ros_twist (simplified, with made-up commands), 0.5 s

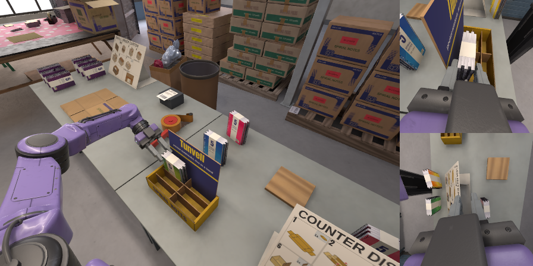R 431 -224 433, 4 42 -91, 100 -10 0, 22. L 496 369 142, -20 -84 -50, -96 27 -8, 37. Base. Head 26 43. Camera 125 37 697, 66 32 -68, 44 -90 0

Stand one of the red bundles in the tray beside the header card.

right_twist: {linear: {x: 0.000, y: 0.000, z: 0.000}, angular: {x: 0.00, y: 0.00, z: 0.00}}
right_gripper: {position: 0.022}
left_twist: {linear: {x: 0.013, y: 0.054, z: 0.037}, angular: {x: 0.00, y: 0.00, z: 0.00}}
left_gripper: {position: 0.037}
cmd_vel: {linear: {x: 0.000, y: 0.000}, angular: {z: 0.000}}
head: {pan: 0.00, tilt: 0.00}
